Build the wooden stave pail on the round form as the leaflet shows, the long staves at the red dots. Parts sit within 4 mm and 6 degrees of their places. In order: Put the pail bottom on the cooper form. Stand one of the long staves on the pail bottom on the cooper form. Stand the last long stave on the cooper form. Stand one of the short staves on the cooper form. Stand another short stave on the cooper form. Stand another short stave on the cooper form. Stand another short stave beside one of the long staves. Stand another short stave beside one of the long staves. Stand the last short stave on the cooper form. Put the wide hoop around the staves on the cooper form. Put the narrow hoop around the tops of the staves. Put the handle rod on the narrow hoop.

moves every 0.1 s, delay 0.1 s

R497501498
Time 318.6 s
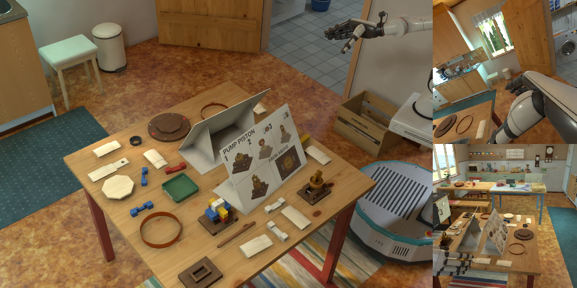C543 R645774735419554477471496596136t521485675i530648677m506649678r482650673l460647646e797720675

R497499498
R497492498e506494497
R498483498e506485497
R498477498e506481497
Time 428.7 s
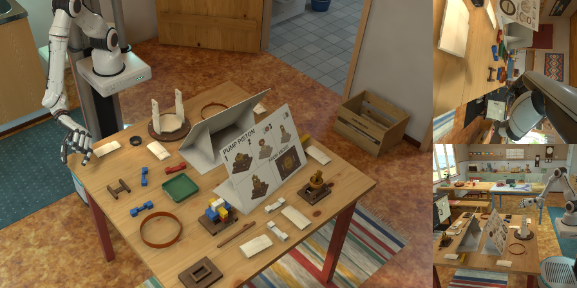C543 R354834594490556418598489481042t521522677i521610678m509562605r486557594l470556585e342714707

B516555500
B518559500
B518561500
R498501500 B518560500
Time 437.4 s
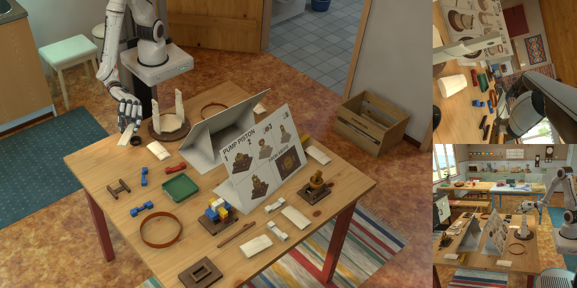C543 R407822632500569428583460462032t521531676i521603678m509564589r486560580l469560572e401705743

R531476504508477499500
R529476506510476502500
R525479507511477505500
R521480507512477508500
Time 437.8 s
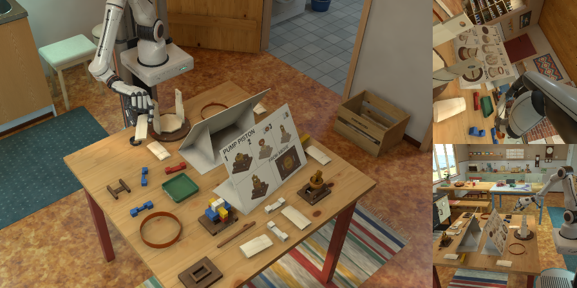C543 R422812634521578441593465487032t521531676i521603678m509564589r486560580l469560572e403703745

R517483507513477511500
R516486507514477513500
R517491507515477515500
R520498508516478515500
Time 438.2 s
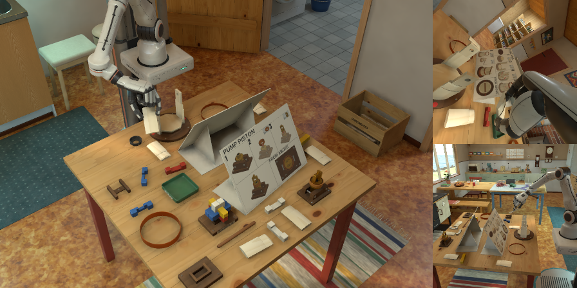C543 R429806638522591466597482514032t521531676i521603678m509564589r486560580l469560572e406705741

R524505509518478516500
R529513512519479516500
R534521517521480515500
R537528522522482515500
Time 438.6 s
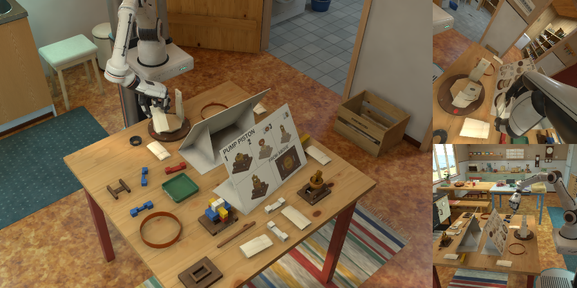C543 R439810644505600496591497542032t521531676i521603678m509564589r486560580l469560572e412713728

R538533525521484516500
R535535527519486515500
R529535527517488514500
R521531523513491511500
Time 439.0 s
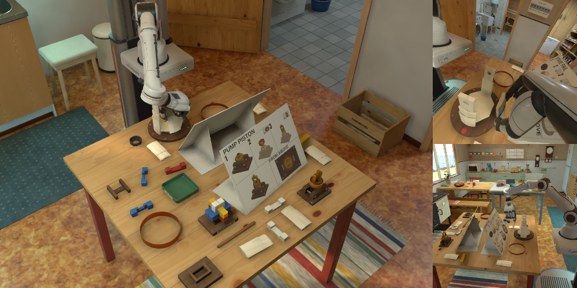C543 R453824657479594526579500562032t521531676i521603678m509564589r486560580l469560572e426728713

R513524516508494507500
R505516510504497503500t501531492i505469492r499501499
R501508504
R500502502
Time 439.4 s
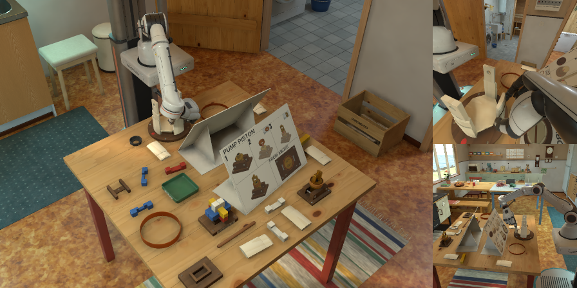C543 R458834663468588534573501568032t520531676i522603678m509564589r486561579l469560572e435738707

R500500501
hold
hold
R499500501501501500500
R499502500502503501500
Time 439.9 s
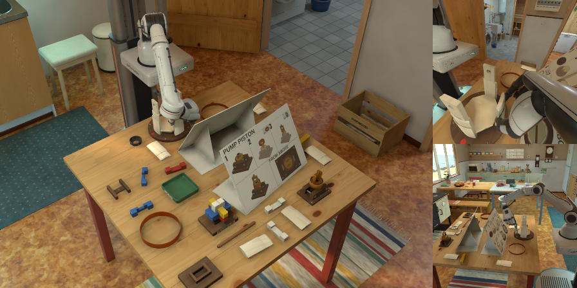C543 R458834663468589534574501568032t519531676i523603678m509564589r485561579l469560572e435738707

R498503499503505502500t504531493
R498503500503506503500
R498504500503505502500
R499505500501503501500
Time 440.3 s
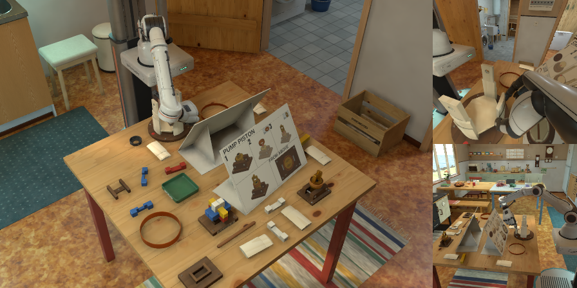C543 R457836663468586539578500563032t520531676i523603678m509564589r485561579l469560572e434741705

R499505501
R499504502
R500499501
hold
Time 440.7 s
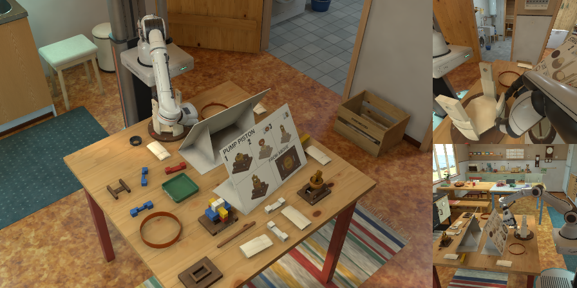C543 R457837663469586541580500561032t521531677i523603678m509564589r485561579l469560572e434743704

hold
hold
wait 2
Rt504529493i502471493
Rt502514497i501486497
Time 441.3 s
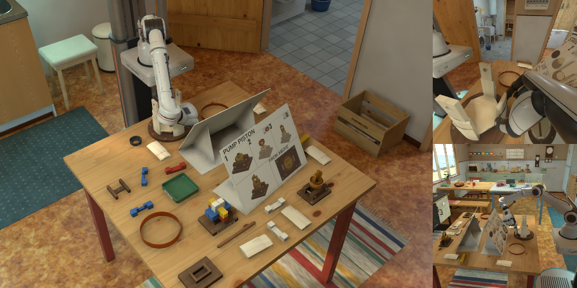C543 R457837663469586541580500561030t521532676i523602678m509564589r485561579l469560572e434743705

Rt499500500i501500500
Rt500499500i501501500
Rt499499500i500501500
Rt500499500i500502500
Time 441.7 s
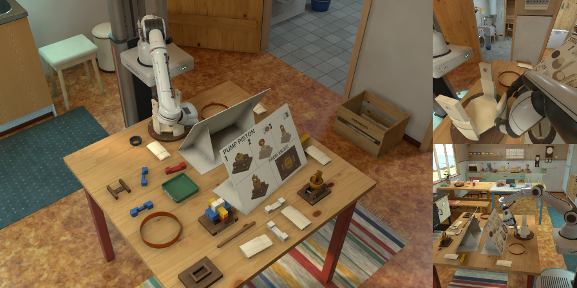C543 R457837663469586541579500561033t521530677i523604678m509564589r485561579l469560572e434743705

Rt500497500i500503500
Rt500492500i499507500m500499507r500499502l500499502
Rt501493500i499505500m500497510r500497509l501497507
Rt501496500i499502500m500497511r501498506l501495507
R499499501i499499500m500500509r501499504l500499505
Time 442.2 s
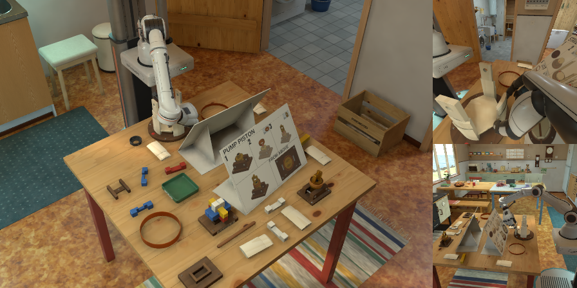C543 R457837663469586541579500561042t521523677i522611678m509562595r485559583l469558575e434743705

Rm500501506r500498505l500501504
Rt500501500r500497505l501501504
Rm500500502r500498504l501500502
R501499500499500499500r500500503l501499502
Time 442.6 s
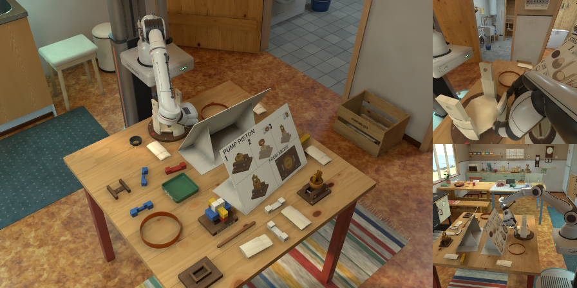C543 R457837663469586541579500561042t522522677i522610678m509562604r486556590l469557582e434743705

R504499498497499497500
R506500495494498495500r500501502
R507501494492498494500l500499501
R506502496493499495500
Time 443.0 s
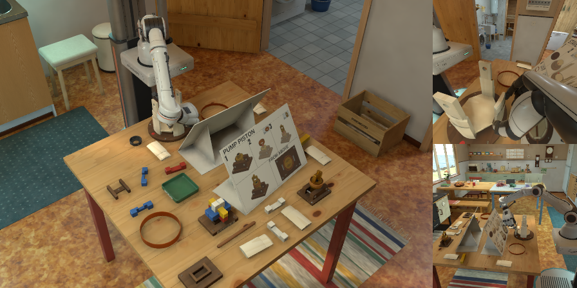C543 R459838661472589537579500562041t522523677i522610678m509561605r486556593l470556584e434741705

R508507504495497496500
R511514512497494497500
R512519516498492498500
R510521515498492499500
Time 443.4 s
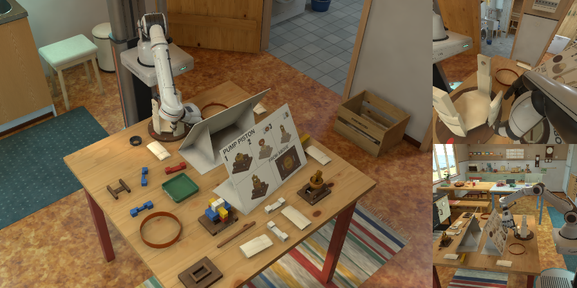C543 R463842662476593529575500566041t522523677i522610678m509561605r486557594l469555584e435738707

R508520513499493500500
R507517511500494500500
R504511507500496499500
hold
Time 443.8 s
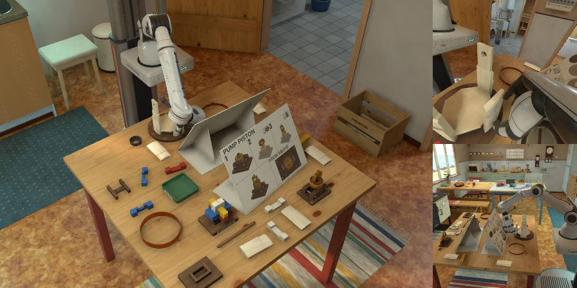C543 R466851667473593525567500574041t522523677i522610678m509561605r486557594l469555584e440740708

hold
hold
hold
hold
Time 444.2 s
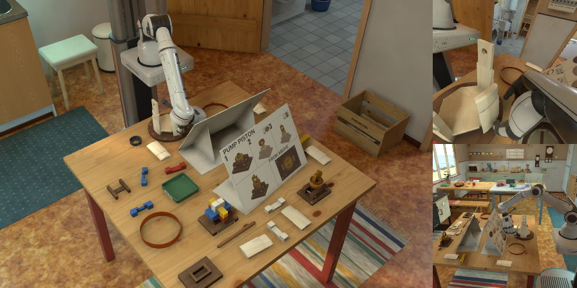C543 R467852667473593524566500575041t522523677i522610678m509561605r486557594l469555584e440740708

R499499502
R498499503
R497499504
R497499505
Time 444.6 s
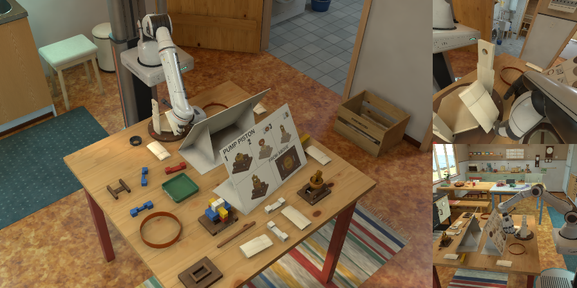C543 R467852668473593524566500575041t521523677i522610678m509561605r486557594l469555584e440740708

R497499505499500500500
R497499505
R497499504
hold
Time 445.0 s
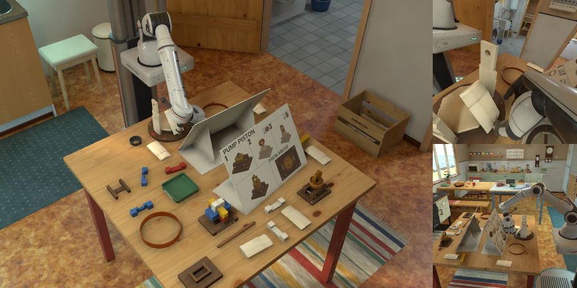C543 R465852669473593523566501575041t521523677i522610678m509561605r486557594l469555584e439737709

hold
R501500500
R502500498
R502500497t502500500
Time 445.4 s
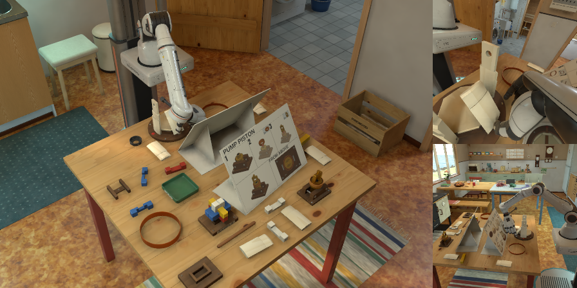C543 R465852670473593523566501575042t520523677i522610678m509561605r486557594l469555584e439737709

R503500497t501500500
R503499497
R503496497t499500500
R502495499
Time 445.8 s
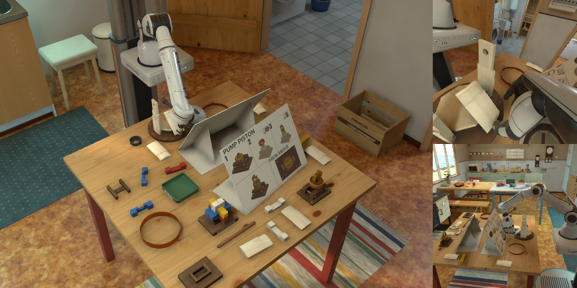C543 R467852668473593523566500575042t522523677i522610678m509561605r486557594l469555584e440739708

R501494499
R500494499
R500493499
R501494500
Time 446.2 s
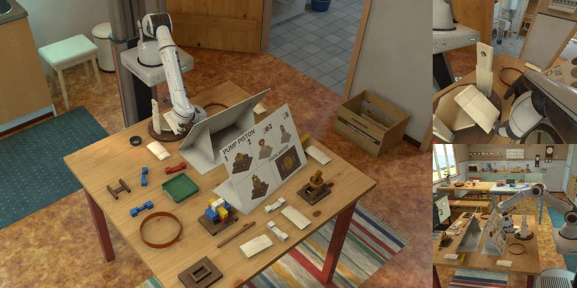C543 R467850667473593523566500575042t521523677i522610678m509561605r486557594l469555584e440739708

R501494500
R500494500
R500494500
R500494501
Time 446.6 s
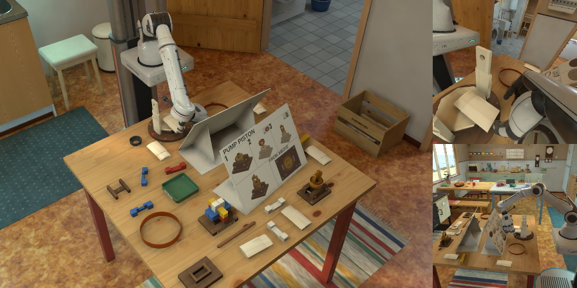C543 R468847667473593523566500575042t521523677i522610678m509561605r486557594l469555584e440738709

R501494501
R501494500
R500494500
R500493500
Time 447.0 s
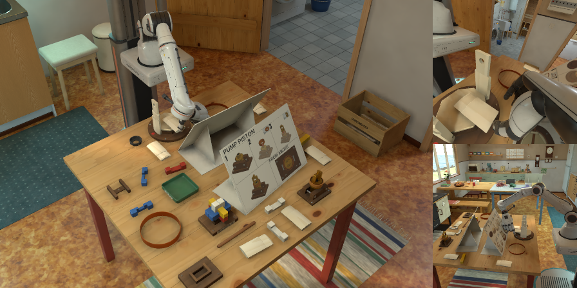C543 R468845666473593523566500575042t521523677i522610678m509561605r486557594l469555584e440737709

R500494500
hold
hold
R496495501498501499500t500498500i500502500
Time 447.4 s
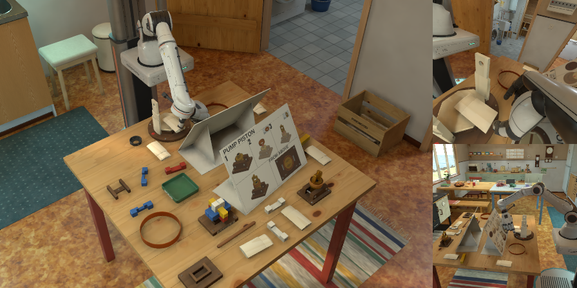C543 R468843666473593523566500575042t521523677i522610678m509561605r486557594l469555584e440737710

R491490501496503497500t500496500i500504500
R484485502494505494500i500504500
R480485503492507491500
R477490504490509490500
